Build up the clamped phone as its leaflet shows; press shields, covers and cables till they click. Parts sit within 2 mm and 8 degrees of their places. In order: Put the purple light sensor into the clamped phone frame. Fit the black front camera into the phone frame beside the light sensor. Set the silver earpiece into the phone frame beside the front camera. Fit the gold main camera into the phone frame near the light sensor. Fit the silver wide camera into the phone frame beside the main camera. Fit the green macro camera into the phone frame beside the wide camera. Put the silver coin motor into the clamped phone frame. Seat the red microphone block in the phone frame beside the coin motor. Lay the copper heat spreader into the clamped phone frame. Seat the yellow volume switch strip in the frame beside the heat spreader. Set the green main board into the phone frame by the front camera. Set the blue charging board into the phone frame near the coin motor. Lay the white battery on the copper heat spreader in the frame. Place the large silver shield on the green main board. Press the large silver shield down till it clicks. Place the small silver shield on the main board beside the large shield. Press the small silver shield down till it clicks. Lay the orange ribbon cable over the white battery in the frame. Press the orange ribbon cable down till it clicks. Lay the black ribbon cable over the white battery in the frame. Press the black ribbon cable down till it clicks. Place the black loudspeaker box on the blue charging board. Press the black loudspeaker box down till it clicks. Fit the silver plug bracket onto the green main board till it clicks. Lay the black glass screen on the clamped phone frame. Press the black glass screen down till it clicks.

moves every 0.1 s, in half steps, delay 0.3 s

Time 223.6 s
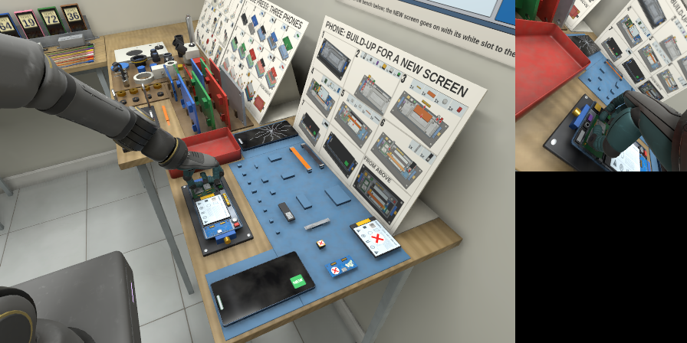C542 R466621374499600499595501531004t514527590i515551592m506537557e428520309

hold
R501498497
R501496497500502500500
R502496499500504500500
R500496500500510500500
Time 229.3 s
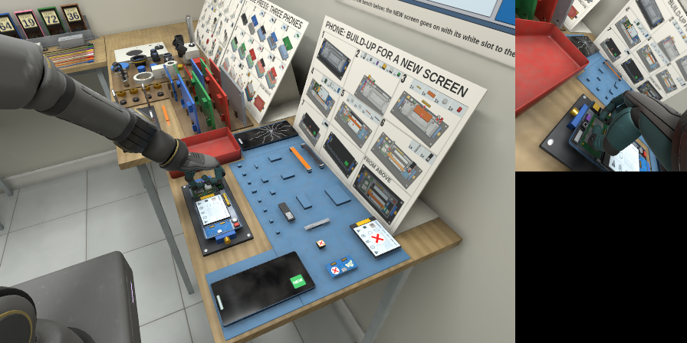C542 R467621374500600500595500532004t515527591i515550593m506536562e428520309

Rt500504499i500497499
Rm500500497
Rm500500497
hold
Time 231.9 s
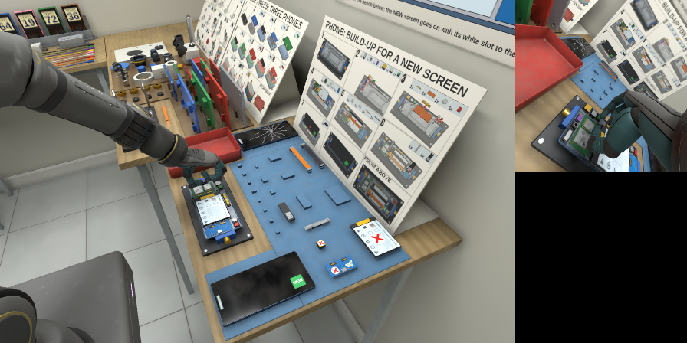C542 R467617372500600500595500532009t514524590i515555592m506536562e428518305

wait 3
Rt500505500i500495500
R502500499
Ri500495500
Ri501495500
Ri501495500
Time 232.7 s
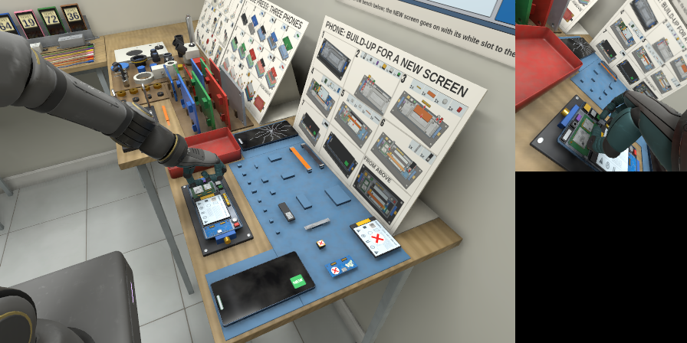C542 R467617372500600500595500532005t514527590i515552592m506536562e428518305

Rt500501500i501495500
Rt500502500i500495499
Rt500504500i500496499
Rt500504500
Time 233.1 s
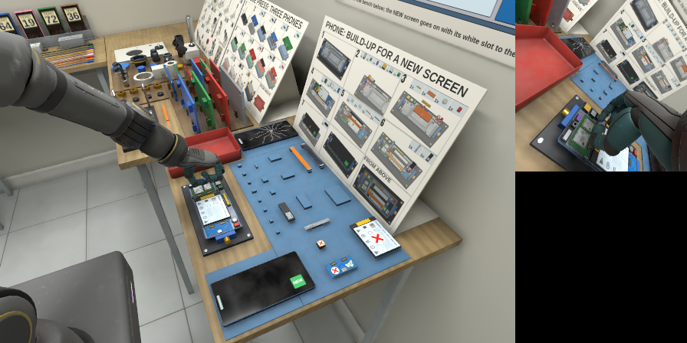C542 R467617372500600500595500532000t514529590i516546592m506536562e428518305

Rt500504500
R502500499t500504500i500499500
R500502500t500502500i500500501
R500506500t501502499i501497499m500500499
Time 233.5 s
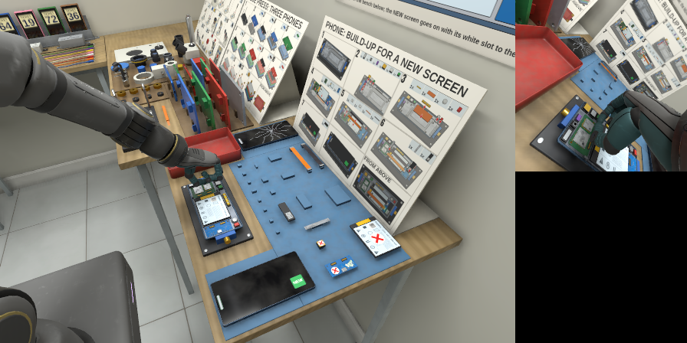C542 R467617372500600500595500532000t514533591i516543591m506536562e428518305

R499508503t501502498m500500498
R499510503m500500497
R499512503i500497498
R499510503m500500498
R501510502m500500498
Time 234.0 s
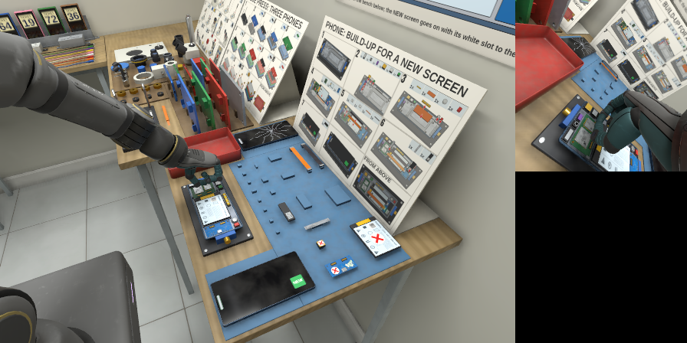C542 R467618372500600500595500532000t515534591i517543592m506536561e428518306

hold
R502504499
R500502500
R500506500t500502499
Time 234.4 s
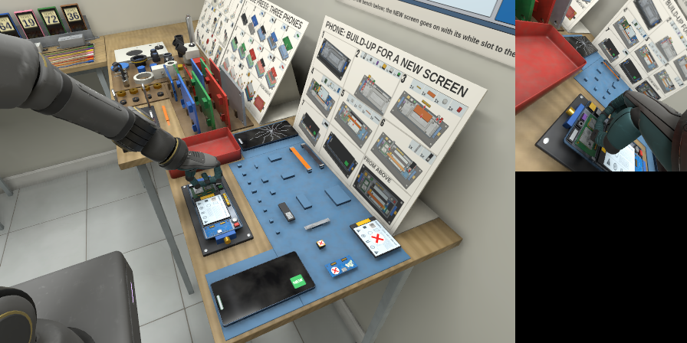C542 R467620373500600500595500532000t515533590i516542591m506537558e428519307

R502512499i500498499
R501518497
R501522497t501505498i501496498
R501524497t502510495i502492495
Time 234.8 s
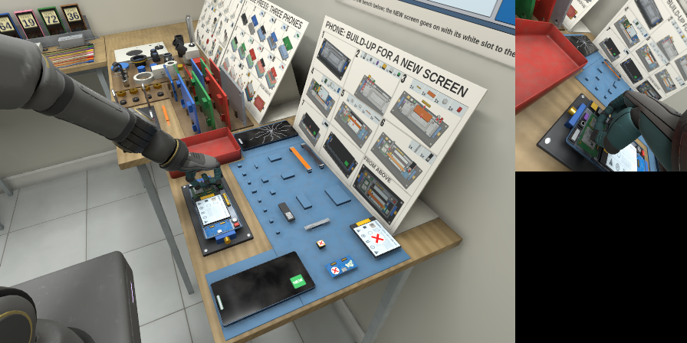C542 R467621373500600500595500532000t515533590i516542591m506537558e428519308

R502526496t503515491i503487491m500501498
Rm500500497
R501524497t503515493
Ri503487493m500500498
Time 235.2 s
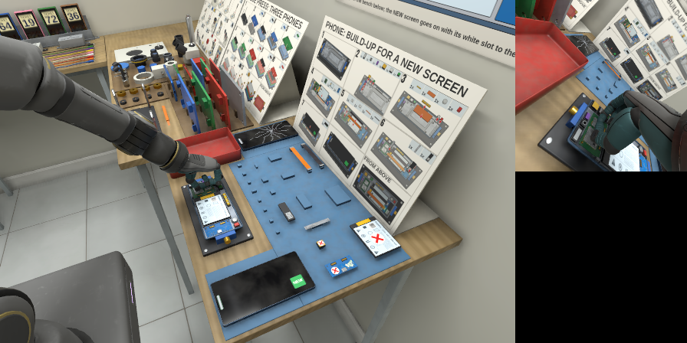C542 R467622373501600501595499531000t515534589i516542590m506537557e428520309

Rt502515493m500501498
hold
hold
R501508497t502513494i502489494
R501494497t501506498i501497498m500499503
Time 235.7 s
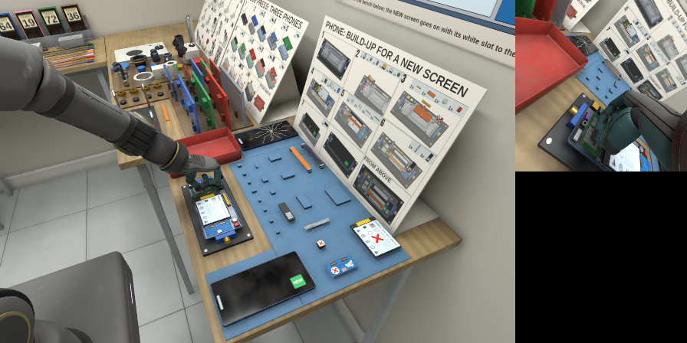C542 R467622373501600501595499531000t515534589i516542589m506538553e428520309

R501490497t500497501i499506501m499499507
R501488497t500493501i498510501m500498507
R504482495m500500506
R506478494i499505501m500500502
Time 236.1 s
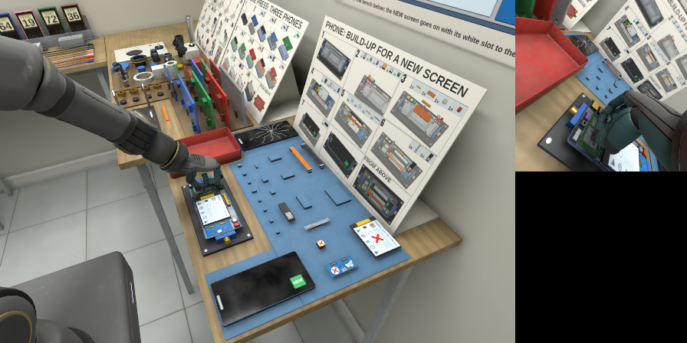C542 R467621373500600500595500532000t515534589i517543590m506537556e428519308

R505478492m500500502
R505484492m500500501
hold
hold
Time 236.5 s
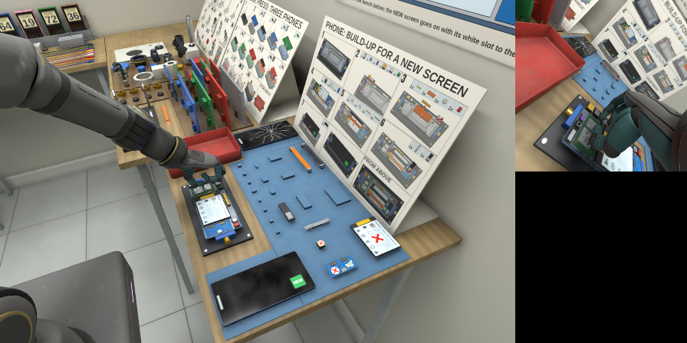C542 R467618372500600500595500532004t515527590i515551591m505536561e428518305

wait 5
R507500503t500499500i500501500
R517500508
R544500519
R571500533
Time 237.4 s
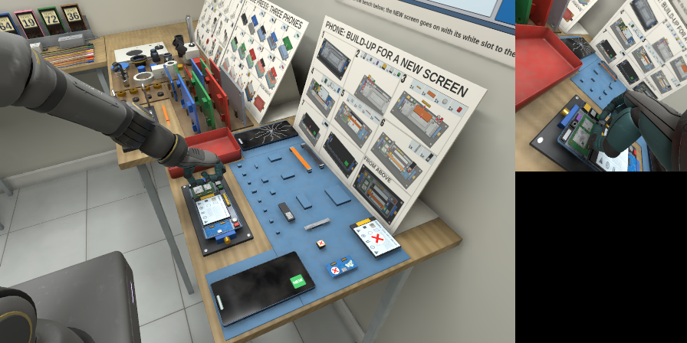C542 R467617372500600500595500532004t515527590i515552591m506536562e428518305

R601498549501498502500
R619500559
R630500564
R632500564
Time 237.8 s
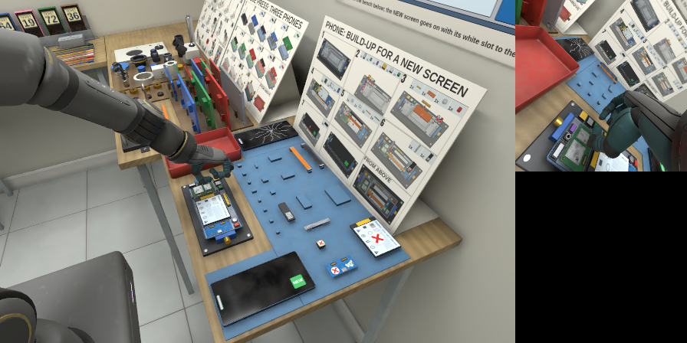C542 R478617377500600499595500532006t515526590i515552591m506536562e432521309

R632498564
R631500563502498499500
R621508558
R604516550
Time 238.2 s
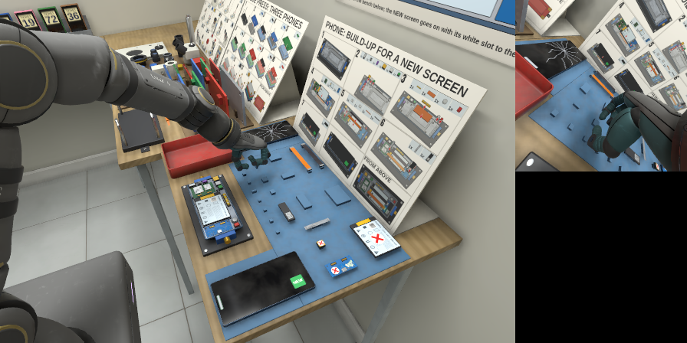C542 R497617387499600499595501532006t515526590i515552591m506536562e444530318

R569522534
R541520519
R517514508
hold
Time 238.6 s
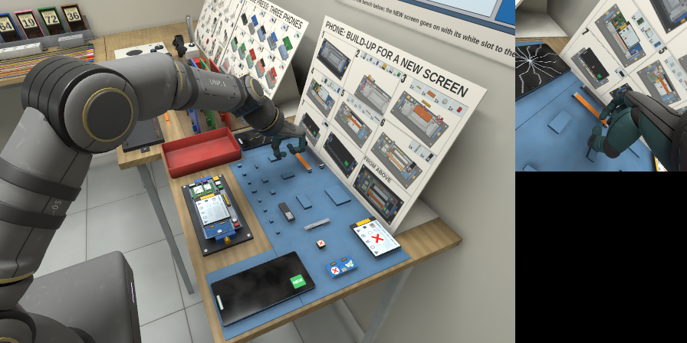C542 R518619397499600499594501533006t515526590i515552591m506536562e456544324

hold
hold
hold
hold
